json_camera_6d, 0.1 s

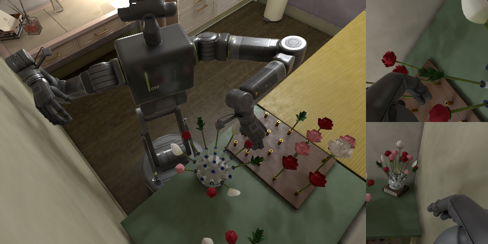R -419 -46 856, 54 53 65, 26 63 -73, 96, tips 15 -12 123, 21 106 124, 4 106 125, -13 107 122, -28 104 102. L 266 70 940, 12 29 95, -61 -73 31, 51, tips 15 -14 124, 24 -80 125, 7 -80 125, -10 -40 66, -21 -39 60. Base. Camera 1092, -3 -55 -83
{"right": {"position": [-0.419, -0.046, 0.856], "rotation": [0.802, -0.562, -0.203, 0.260, 0.633, -0.729], "gripper": 0.096, "thumb": [0.015, -0.012, 0.123], "index": [0.021, 0.106, 0.124], "middle": [0.004, 0.106, 0.125], "ring": [-0.013, 0.107, 0.122], "little": [-0.028, 0.104, 0.102]}, "left": {"position": [0.266, 0.070, 0.940], "rotation": [-0.785, 0.613, -0.090, -0.608, -0.733, 0.306], "gripper": 0.051, "thumb": [0.015, -0.014, 0.124], "index": [0.024, -0.080, 0.125], "middle": [0.007, -0.080, 0.125], "ring": [-0.010, -0.040, 0.066], "little": [-0.021, -0.039, 0.060]}, "base": [0.000, 0.000, 0.000]}

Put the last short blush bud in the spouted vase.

{"right": {"position": [-0.419, -0.046, 0.856], "rotation": [0.802, -0.562, -0.203, 0.259, 0.634, -0.728], "gripper": 0.096, "thumb": [0.015, -0.012, 0.123], "index": [0.021, 0.106, 0.124], "middle": [0.004, 0.106, 0.125], "ring": [-0.013, 0.107, 0.122], "little": [-0.028, 0.104, 0.102]}, "left": {"position": [0.300, 0.061, 0.967], "rotation": [-0.766, 0.629, -0.130, -0.636, -0.714, 0.293], "gripper": 0.051, "thumb": [0.015, -0.014, 0.124], "index": [0.024, -0.079, 0.125], "middle": [0.007, -0.080, 0.125], "ring": [-0.010, -0.040, 0.066], "little": [-0.021, -0.039, 0.059]}, "base": [0.000, 0.000, 0.000]}
